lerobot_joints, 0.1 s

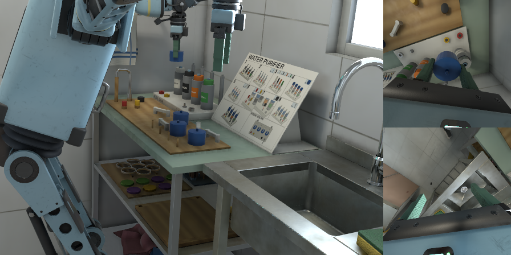R joints 10 110 27 126 -64 91 -112, 334 -371 352, -1 0 -100, 42 91 0, 110. L joints 106 77 -84 72 -91 91 156, 454 624 218, 1 -1 -100, 32 95 -1, 58. Torso joints 462. Base. Camera -36 -1508 543, 25 93 -28, 97 -24 6
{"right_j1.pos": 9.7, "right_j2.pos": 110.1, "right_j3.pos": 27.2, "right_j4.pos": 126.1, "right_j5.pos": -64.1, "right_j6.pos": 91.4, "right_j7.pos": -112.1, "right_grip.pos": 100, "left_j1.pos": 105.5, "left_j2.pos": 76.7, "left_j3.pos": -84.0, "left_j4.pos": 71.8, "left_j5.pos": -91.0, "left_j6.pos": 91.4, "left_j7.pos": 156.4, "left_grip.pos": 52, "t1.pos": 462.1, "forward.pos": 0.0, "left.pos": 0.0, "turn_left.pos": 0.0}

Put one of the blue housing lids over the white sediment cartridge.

{"right_j1.pos": 9.7, "right_j2.pos": 110.1, "right_j3.pos": 27.2, "right_j4.pos": 126.1, "right_j5.pos": -64.1, "right_j6.pos": 91.4, "right_j7.pos": -112.1, "right_grip.pos": 100, "left_j1.pos": 106.7, "left_j2.pos": 69.9, "left_j3.pos": -82.9, "left_j4.pos": 55.0, "left_j5.pos": -92.8, "left_j6.pos": 92.7, "left_j7.pos": 158.8, "left_grip.pos": 43, "t1.pos": 462.3, "forward.pos": 0.0, "left.pos": 0.0, "turn_left.pos": 0.0}
